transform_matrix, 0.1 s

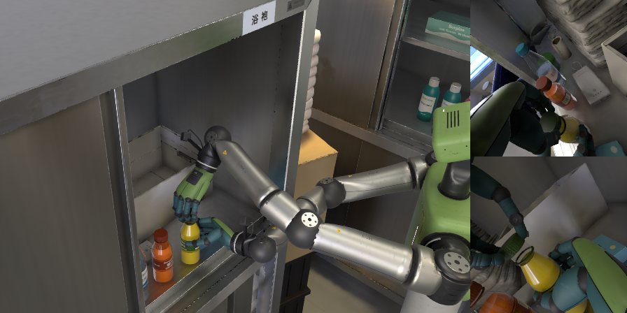R 719 186 1123, 88 41 -24, 42 -91 0, 44, tips 16 16 124, 21 74 125, 4 75 125, -12 76 122, -28 71 109. L 720 184 1212, 0 0 -100, -37 -93 0, 28, tips 14 -24 124, 21 -67 125, 4 -69 125, -12 -62 121, -28 -64 109. Camera 312 1168 2151, 22 -79 -58, -95 -30 3
right matrix: 0.213 0.425 0.880 0.719 0.103 -0.905 0.412 0.186 0.972 0.003 -0.236 1.123; gripper: 0.044; thumb: 0.016 0.016 0.124; index: 0.021 0.074 0.125; middle: 0.004 0.075 0.125; ring: -0.012 0.076 0.122; little: -0.028 0.071 0.109
left matrix: 0.928 -0.374 -0.003 0.720 -0.374 -0.928 -0.001 0.184 -0.003 0.002 -1.000 1.212; gripper: 0.028; thumb: 0.014 -0.024 0.124; index: 0.021 -0.067 0.125; middle: 0.004 -0.069 0.125; ring: -0.012 -0.062 0.121; little: -0.028 -0.064 0.109

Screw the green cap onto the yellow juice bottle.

right matrix: 0.213 0.425 0.880 0.719 0.102 -0.905 0.412 0.185 0.972 0.002 -0.236 1.123; gripper: 0.029; thumb: 0.016 0.051 0.114; index: 0.020 0.054 0.120; middle: 0.004 0.065 0.122; ring: -0.013 0.071 0.121; little: -0.028 0.070 0.109
left matrix: 0.928 -0.374 -0.003 0.721 -0.374 -0.928 -0.001 0.184 -0.003 0.002 -1.000 1.212; gripper: 0.013; thumb: 0.016 -0.045 0.118; index: 0.020 -0.052 0.121; middle: 0.005 -0.061 0.123
